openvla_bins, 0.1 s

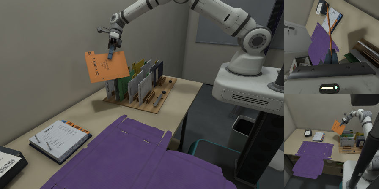R -176 -202 819, -16 97 -20, -28 15 95, 1. Base. Camera 535, -3 -86 -51

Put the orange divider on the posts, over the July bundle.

118 139 115 120 139 130 1 128 128 128
